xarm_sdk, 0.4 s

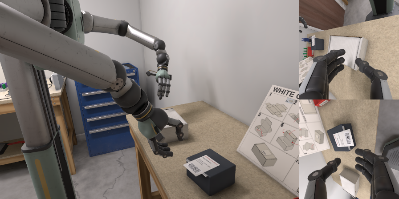R 402 -385 1022, 54 14 -83, -83 -5 -55, 36, tips 0 -30 145, 23 24 146, 0 24 146, -23 22 146. L 491 112 1020, -23 -63 -75, -13 78 -61, 27, tips 0 25 145, 23 -19 147, 0 -19 147, -23 -19 147. Base. Camera 252 -929 1367, 15 93 -33, 98 -19 -7
right.set_servo_cartesian([401.6, -384.9, 1021.7, -146.4, 5.1, -83.3])
right.set_gripper_position(244)
right.move_thumb(0.0, -30.3, 144.9)
right.move_index(23.0, 23.7, 146.2)
right.move_middle(0.0, 23.6, 146.2)
right.move_ring(-23.0, 22.4, 146.2)
left.set_servo_cartesian([490.7, 112.0, 1020.4, -140.6, -14.8, 177.3])
left.set_gripper_position(179)
left.move_thumb(0.0, 25.1, 145.5)
left.move_index(23.0, -18.6, 146.9)
left.move_middle(0.0, -19.2, 146.5)
left.move_ring(-23.0, -19.3, 146.7)
base.move(0.0, 0.0, 0.0)

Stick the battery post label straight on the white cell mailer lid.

right.set_servo_cartesian([405.5, -429.2, 995.3, -135.7, 0.3, -74.2])
right.set_gripper_position(91)
right.move_thumb(0.0, -11.3, 139.2)
right.move_index(23.0, 14.4, 144.1)
right.move_middle(0.0, 14.2, 144.1)
right.move_ring(-23.0, 13.9, 143.6)
left.set_servo_cartesian([490.3, 111.1, 1020.4, -140.5, -15.1, 177.1])
left.set_gripper_position(89)
left.move_thumb(0.0, 13.0, 141.2)
left.move_index(23.0, -12.8, 145.0)
left.move_middle(0.0, -13.9, 144.6)
left.move_ring(-23.0, -13.5, 144.8)
